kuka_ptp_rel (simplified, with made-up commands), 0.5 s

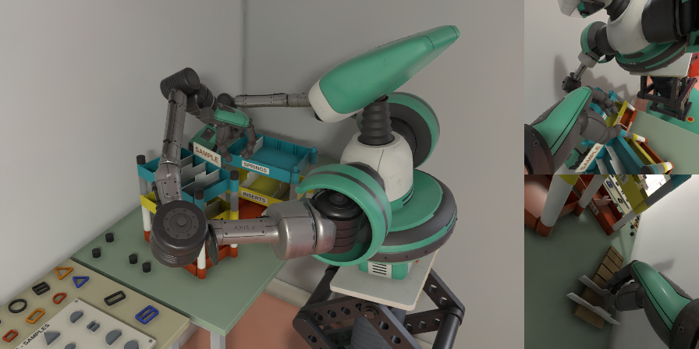R joints 88 37 -90 50 125 -63 -92, 649 -225 49, 21 -1 -98, 2 100 -1, 0, tips 15 39 125, 24 54 126, 6 54 126, -10 40 66, -22 39 59. L joints 102 49 -63 108 139 -94 -55, 342 91 349, -3 -9 -100, 61 79 -9, 24, tips 15 -28 124, 24 -66 125, 6 -66 125, -10 -40 66, -21 -40 59. Torso joints 221. Base. Camera -197 1023 978, 38 -75 -53, -88 -47 3

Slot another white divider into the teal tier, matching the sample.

R: PTP_REL {A1 7.13, A2 -0.85, A3 0.78, A4 -1.90, A5 1.75, A6 -14.02, A7 -6.45}
R: GRIP(0.0)
R: SET_thumb({thumb_x 1.7, thumb_y 7.6, thumb_z -2.9})
R: SET_index({index_x -1.3, index_y -3.1, index_z -2.3})
R: SET_middle({middle_x 0.3, middle_y -4.4, middle_z -2.4})
R: SET_ring({ring_x 0.0, ring_y 0.6, ring_z -4.8})
R: SET_little({little_x 0.6, little_y 1.2, little_z -3.0})
L: PTP_REL {A1 -0.06, A2 0.04, A3 -0.03, A4 0.05, A5 -0.02, A6 0.04, A7 -0.04}
